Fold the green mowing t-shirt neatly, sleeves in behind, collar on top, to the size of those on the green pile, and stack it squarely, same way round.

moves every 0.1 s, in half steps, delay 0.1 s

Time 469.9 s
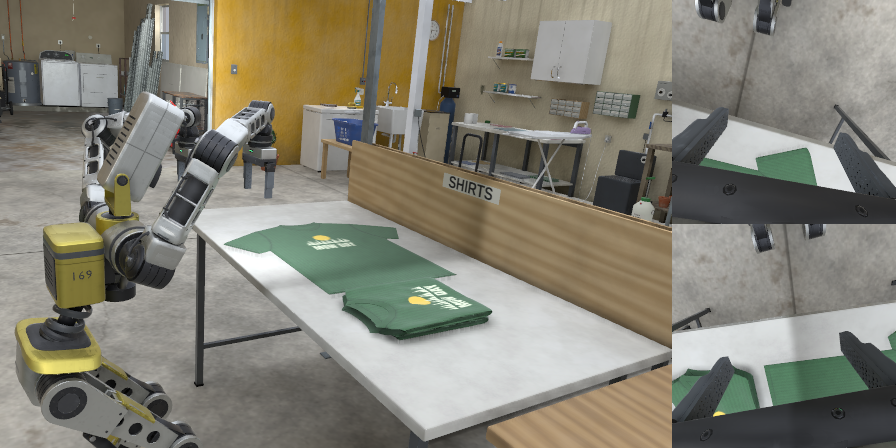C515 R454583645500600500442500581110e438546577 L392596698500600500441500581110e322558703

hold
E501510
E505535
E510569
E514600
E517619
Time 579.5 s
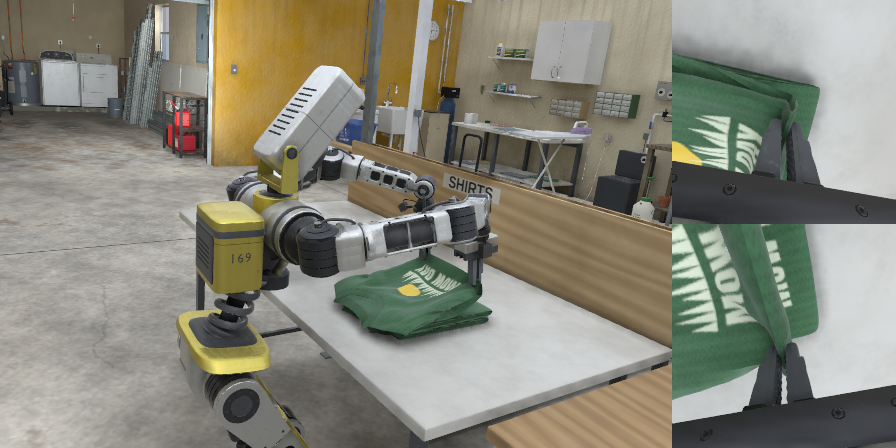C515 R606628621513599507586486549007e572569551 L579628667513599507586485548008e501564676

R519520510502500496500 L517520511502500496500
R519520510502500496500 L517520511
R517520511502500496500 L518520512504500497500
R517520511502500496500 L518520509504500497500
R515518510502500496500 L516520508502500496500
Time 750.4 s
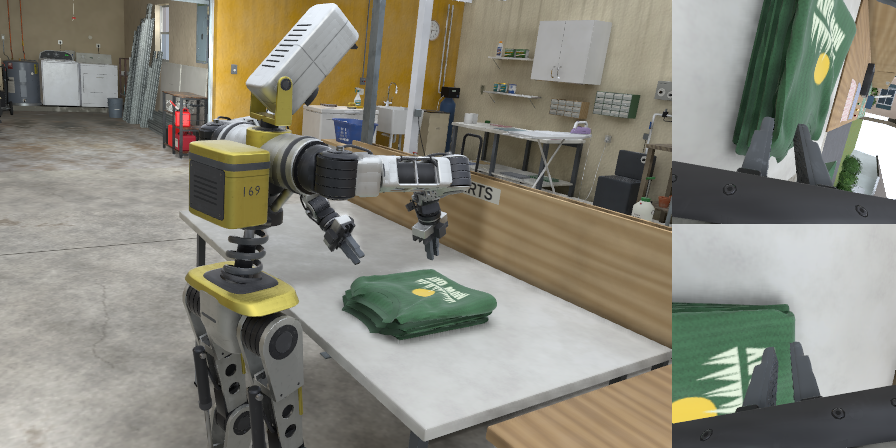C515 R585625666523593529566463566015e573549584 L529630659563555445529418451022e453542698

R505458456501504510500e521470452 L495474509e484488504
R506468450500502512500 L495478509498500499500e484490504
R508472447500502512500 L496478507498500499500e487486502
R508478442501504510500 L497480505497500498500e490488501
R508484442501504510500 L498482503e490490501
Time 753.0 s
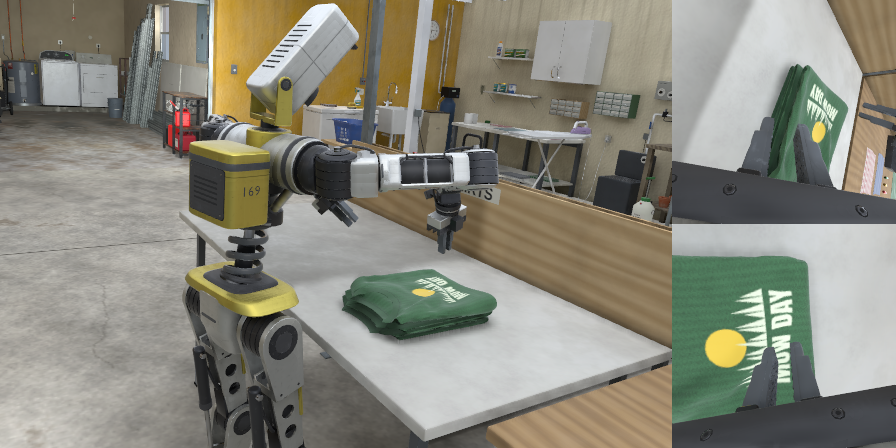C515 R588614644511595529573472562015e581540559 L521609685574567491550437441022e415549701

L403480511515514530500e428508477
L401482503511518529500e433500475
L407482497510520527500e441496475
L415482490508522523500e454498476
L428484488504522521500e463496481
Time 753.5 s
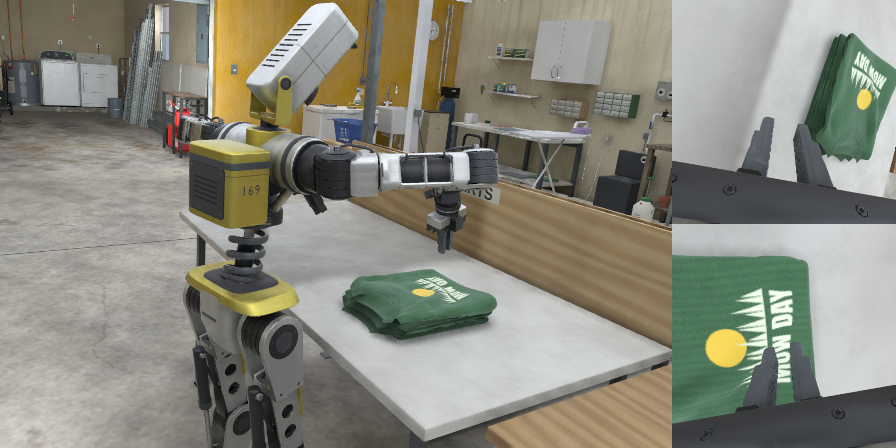C515 R588614644511595529573472562015e581540559 L496603686553584491554458427022e396550694

L443488490504518516500e472496484
L460490493503512511500
L478496494500506507500
L492498498
hold
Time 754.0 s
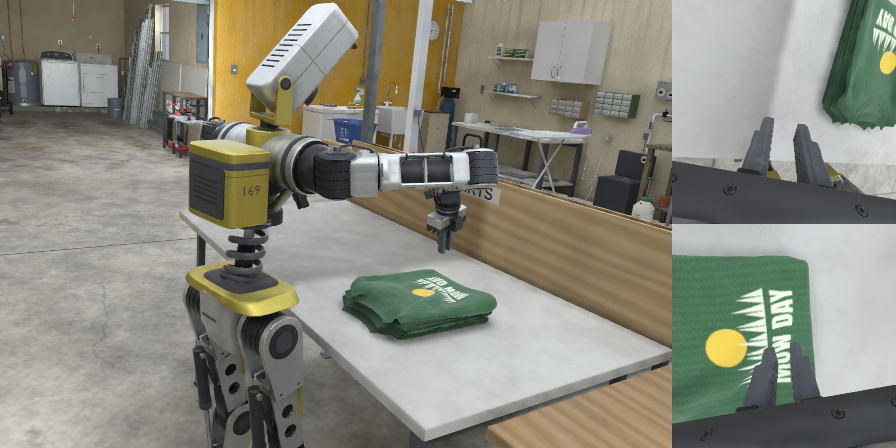C515 R587614644511595529573472562015e581540559 L484601684543590487549465420022e389549690

hold
R500500500500502500510 L502500501500500500518
R499500495
R493500489499500502519 L500500500500500500521
R487500479498498503500
R482502471497498505509 L500500500500500500518
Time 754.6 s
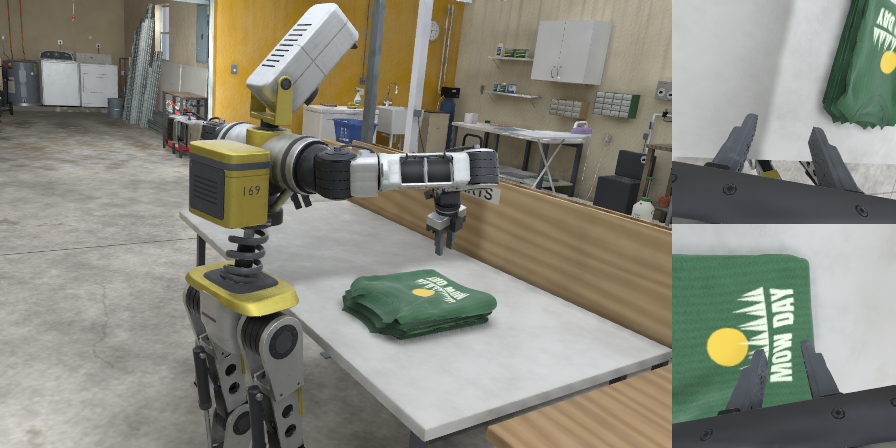C515 R587614643511595529574473562035e581540558 L485601684542590487549465420057e389549690

R476504461495500504500
R473506454494500506510 L500502500500500500517
R473508452494498506500
R471512451494498506509 L500500500500500500518
R473514452493500508500
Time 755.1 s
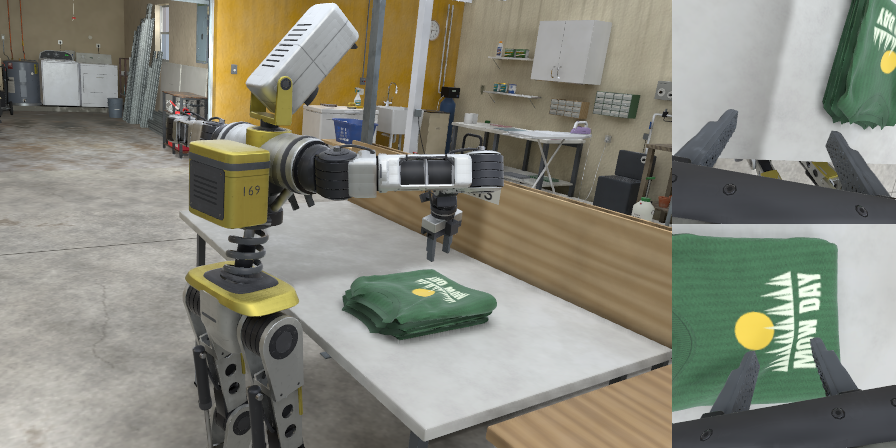C515 R581615632507597525574478563054e582540550 L484601684542590487549465420092e389549690

R473514454493500508510
R475516455493498508500e498498476
R476518458493498508509
R477520459493498508500
R479520460494498506510
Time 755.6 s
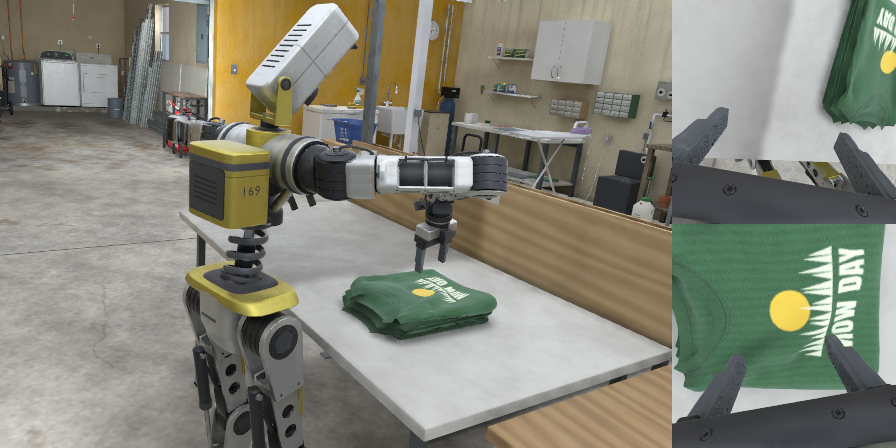C515 R574619620500598520575487565082e581541542 L485601684542590487549465420110e389549690

R482522464494500506500
R482522467493500508500
R483522469493498508500
R485524470494498506500
R488528472
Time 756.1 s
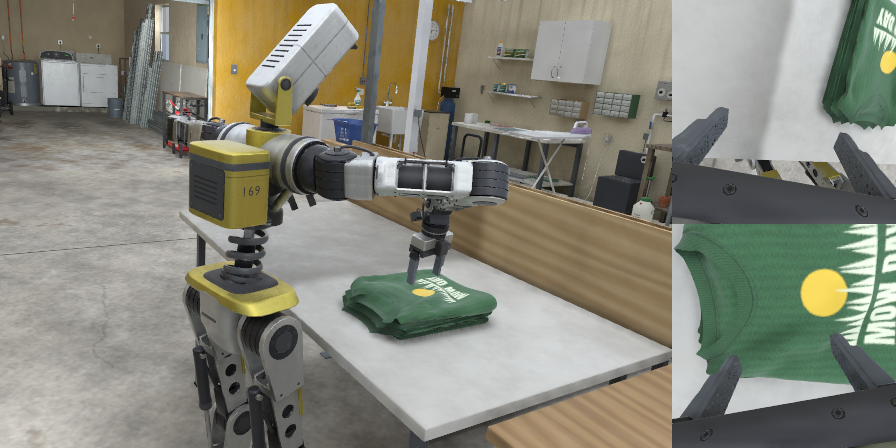C515 R569625611494599514574495567092e581543537 L485601684542590487549465420110e389549690

R489532475
R491536476
R491540479
R497540482
R499538486
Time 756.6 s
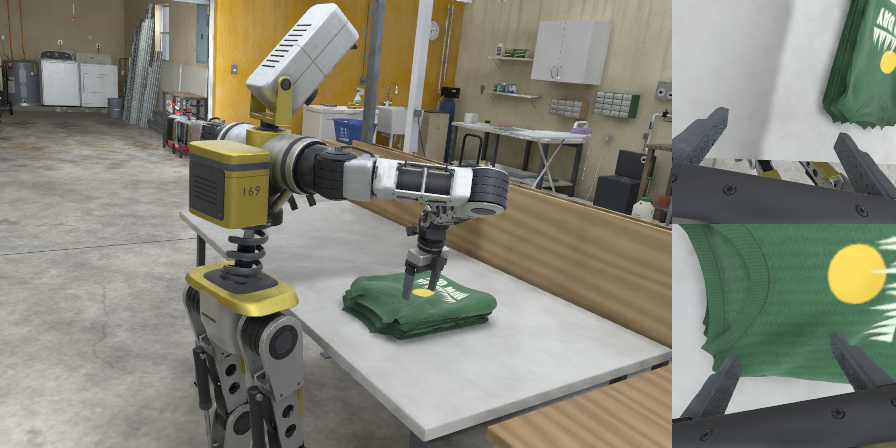C515 R566633604493599513574497567092e580547533 L485601684542590487549465420110e389549690

R504534489
R505530491
R504526493e501502505
R504520493
R503512495
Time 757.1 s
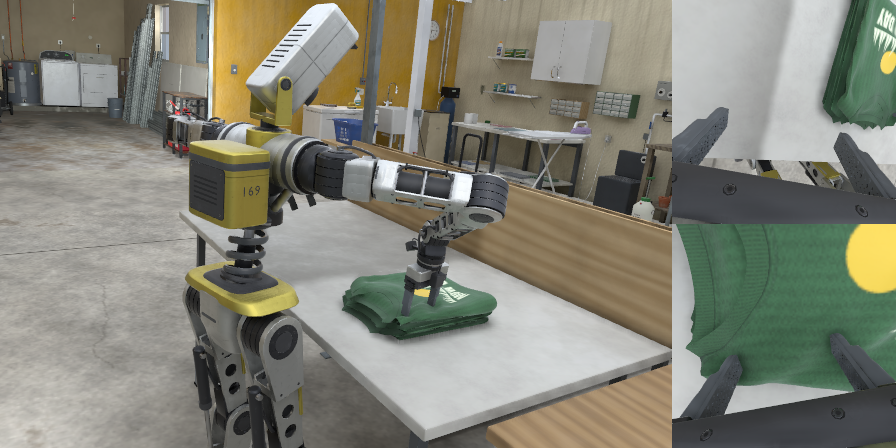C515 R567642601493599513574497567092e580550533 L485601684542590487549465420110e389549690

R500510496
hold
hold
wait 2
R501494498
R501484498
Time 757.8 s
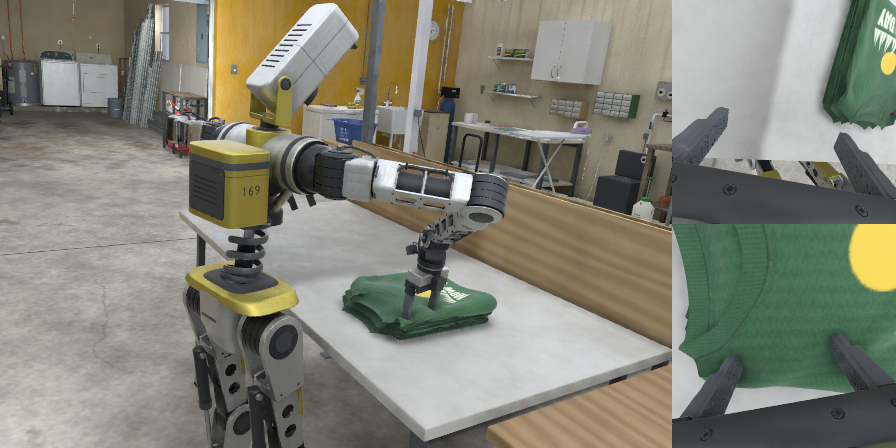C515 R567644601493599513574496567092e580550534 L485601684542590487549465420110e389549690

R498470499
R496458502
R499456506499502502500
R496460511
R491468520498504499500
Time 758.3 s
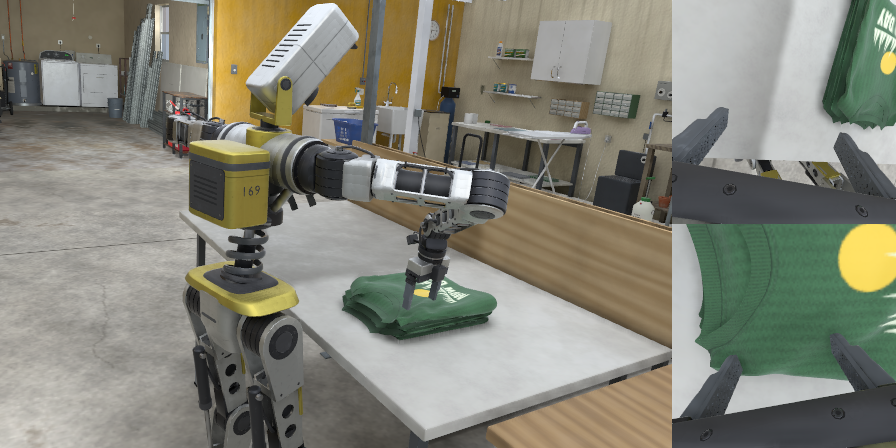C515 R567636601492599513575497566092e580547531 L485601684542590487549465420110e389549690

R485472530498506499500
R481474545498506499500
R480478551497506501500
R478482554497506501500
R476486553498506499500e504490565
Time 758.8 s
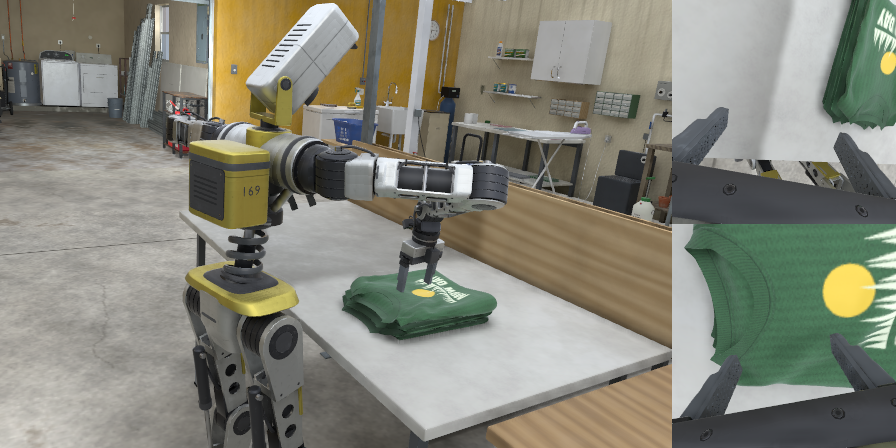C515 R563628610493599512578498563092e581545539 L485601684542590487549465420110e389549690

R474492552498506499500e502490564
R476496549500506500500
R477500547499506502500
R478500545498506499500
R478502545498506499500
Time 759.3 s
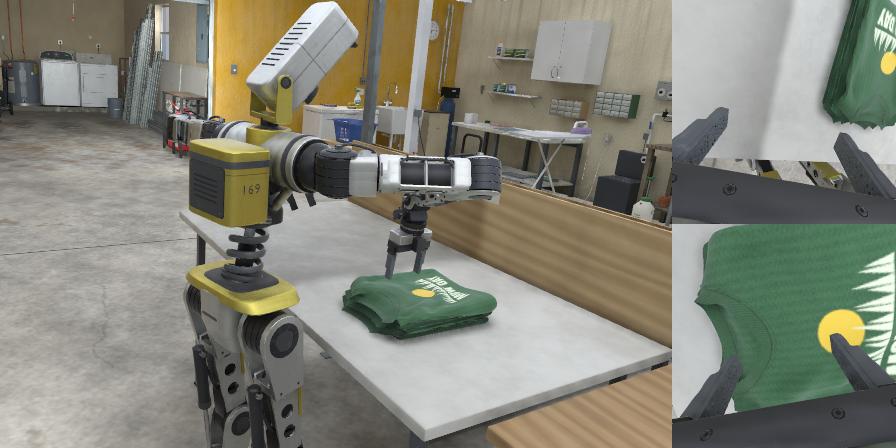C515 R556626623494599510581499558092e582544555 L485601684542590487549465420110e389548690

R478504545500506500500
R477504547500506500500
R478506545498506499500
R479508541
R483508534500504500500
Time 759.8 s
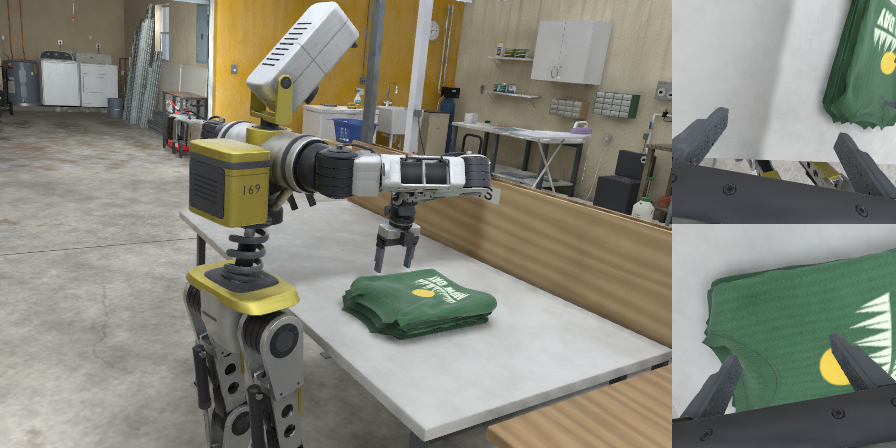C515 R551627636495599509584499554092e579545569 L485601684542590487549465420110e389548690

R488506525500504500500
R493504517
hold
hold
hold
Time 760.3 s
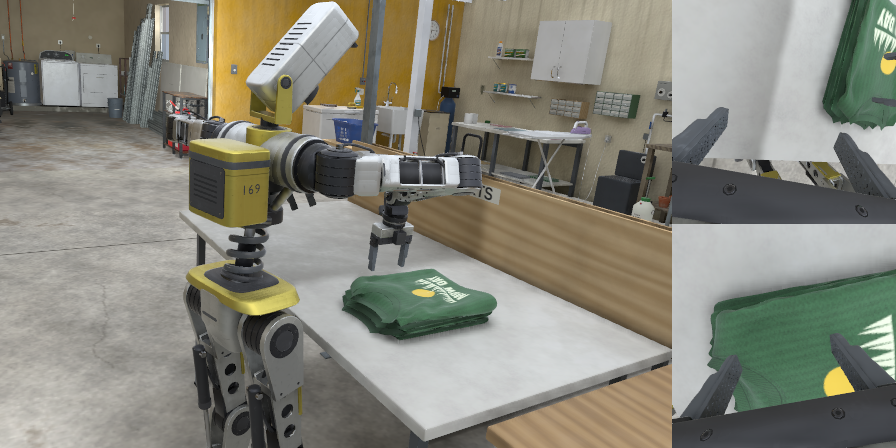C515 R547629642495600509586500552092e577547576 L485601684542590487549465420110e389548690

R501502503
R502506508
R501510514
R501514519
R501518519
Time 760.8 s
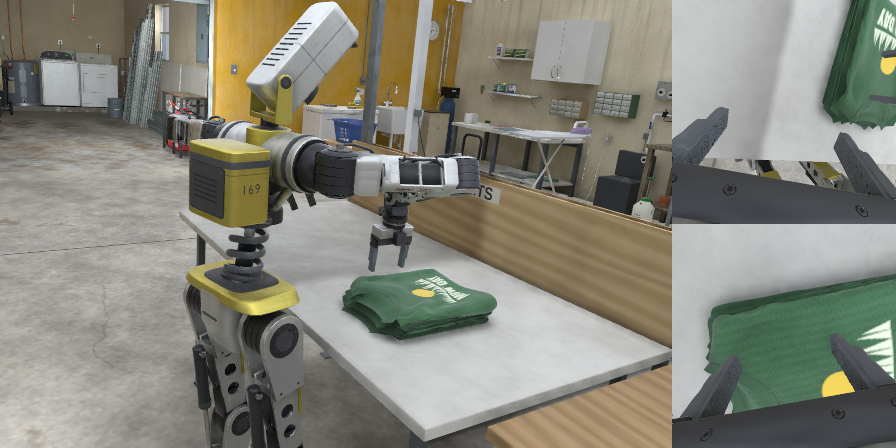C515 R548630644495600509586500552092e576548577 L485601684542590487549465420110e389548690

R502520517e493504517
R501520514
R501518514
R500520512
R499522509
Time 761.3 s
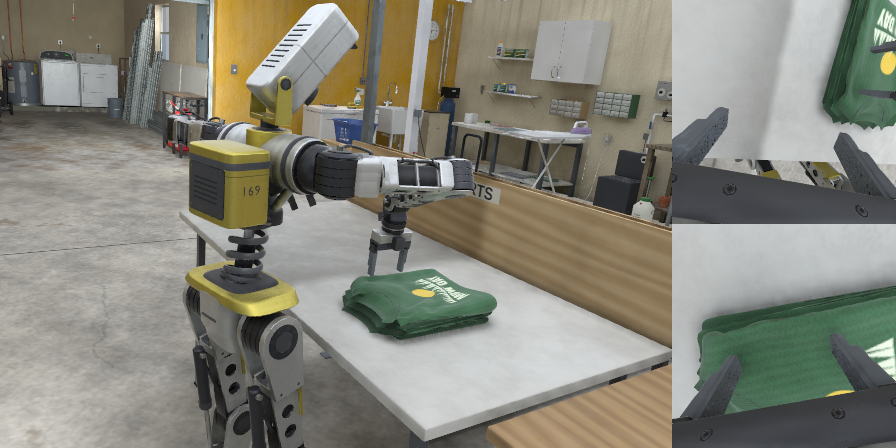C515 R548635648495600509586500552092e574550581 L485601684542590487549465420110e389549690

R498524508
R498524508
R500524504
R498522503
R498518503
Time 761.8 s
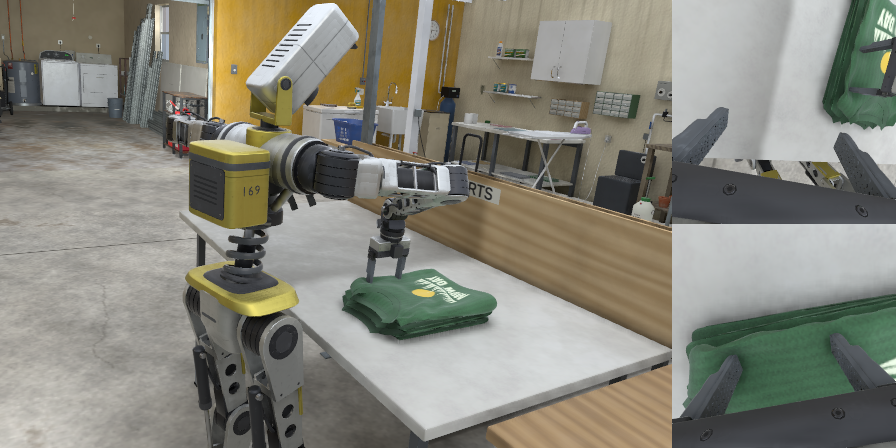C515 R548642650495600508586500552092e573554584 L485601684542590487549465420110e389549690

R499514502
hold
hold
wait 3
R500494500
R500484500
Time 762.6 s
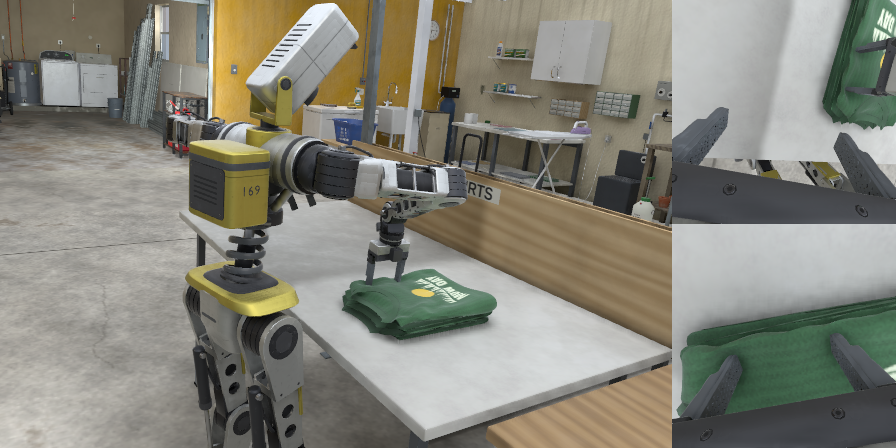C515 R547644650495600509586500552092e572556585 L485601684542590487549465420110e389549690

R500470500
R501458498500500500503
R502450497
R504446493502500501500
R506446485503500502500
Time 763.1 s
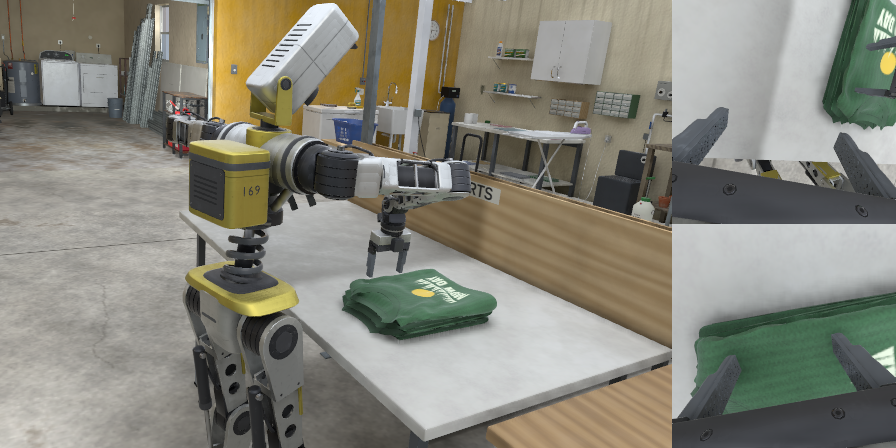C515 R548635649495600509586499552095e573551583 L485601684542590487549465420110e389549690

R511448474505500503500
R514450460507500504500
R518450448507502504504
R520454438506502501500
R521458431506500501500
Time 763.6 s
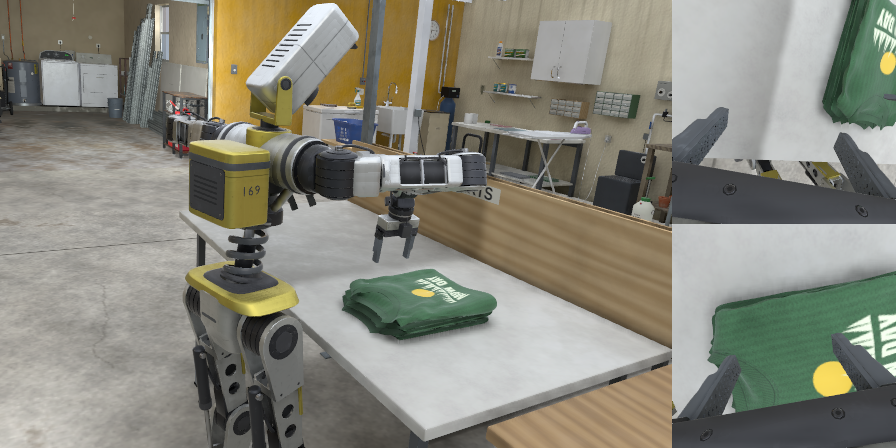C515 R551621641493599514586499551098e579544569 L485601684542590487549465420110e389549690

R523464428507500504500e511480405
R526470427507500504503
R524476431507500504500
R524480435507500504500
R524482440508500502500
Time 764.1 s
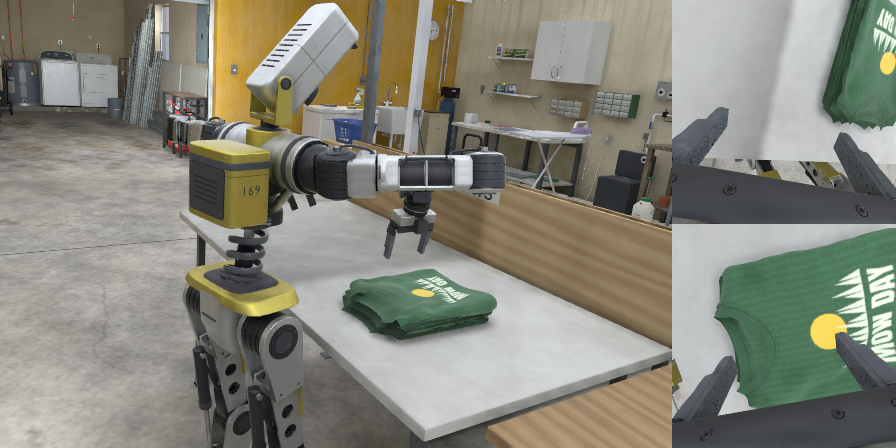C515 R557612622491597521586497551102e582540544 L485601684543590487549465420110e389549690

R523484441508502502503
R523484441508502502500
R524484440508500502500
R524486440510500503500
R524488440509500505504
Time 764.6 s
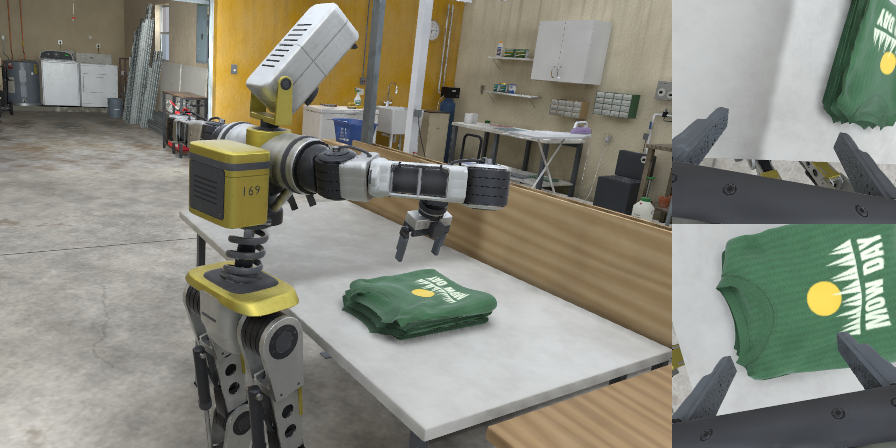C515 R563607606489595529586495550105e576543520 L485601684542590487549465420110e389549690

R525488438509500505500
R525488438508502502500
R525488438508502502500
R526488436510500503500
R526490436510500503500
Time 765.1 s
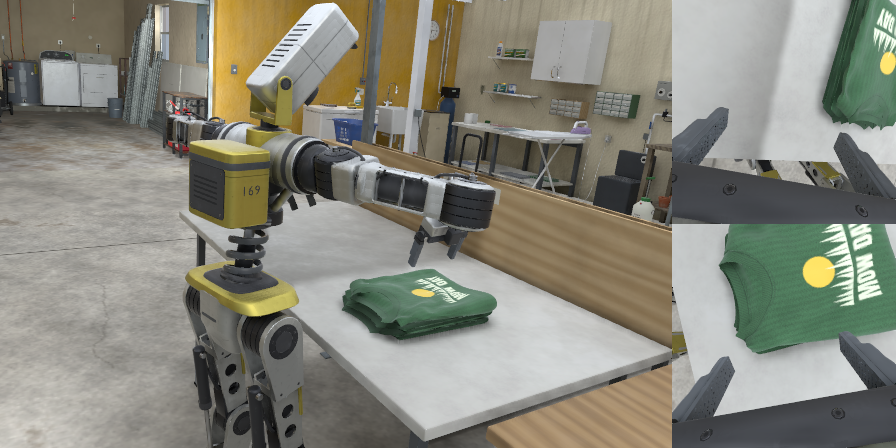C515 R570604590486592537587494549109e563547499 L485601684542590487549465420110e389549690

R526492436510500503500
R527494437507500504500e449522461
R526496439507502504500e452524467
R523496444508502502500
R521498448508500502500
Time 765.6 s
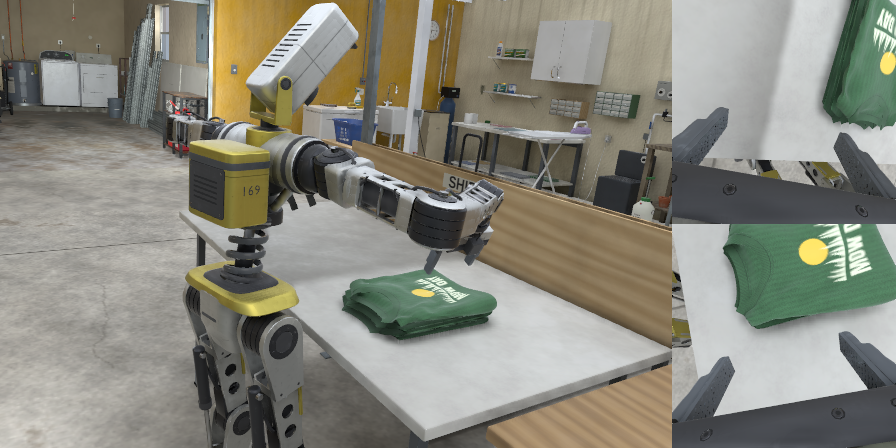C515 R577602573483588545588492548109e549553487 L485601684542590487549465420110e389549690

R519498455505500503500
R516498465503500502500
R511500477502500501500
R508500486
R504500493
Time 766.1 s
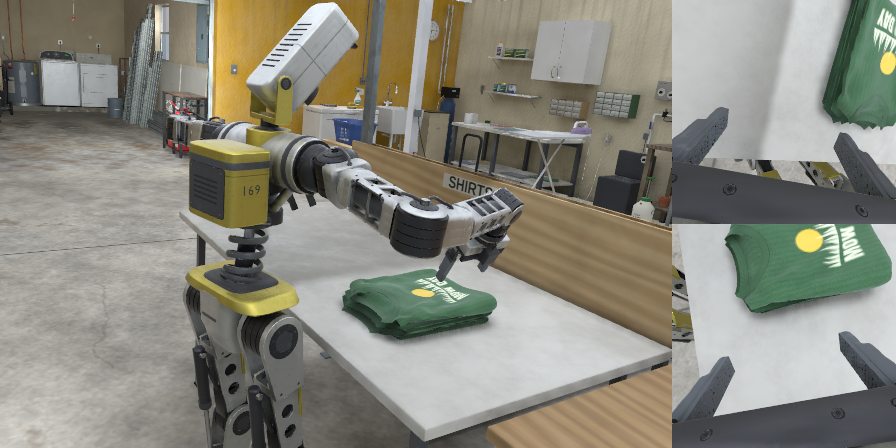C515 R581601562482585549588491547109e542555483 L485601684542590487549465420110e389549690

R501500498500500500500
hold
hold
hold
hold
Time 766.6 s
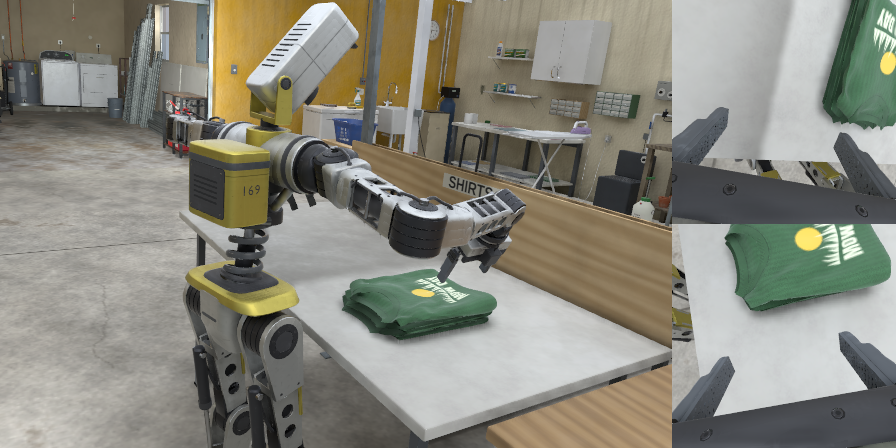C515 R582601562482585549588491547109e542555483 L485601684542590487549465420110e389549690

hold
hold
hold
hold
hold
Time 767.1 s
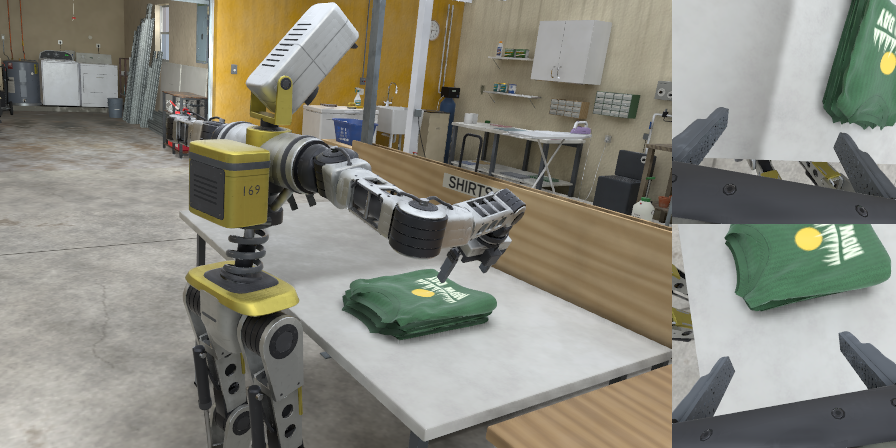C515 R582601562482585549588491547109e542555483 L485601684542590487549465420110e389549690

done
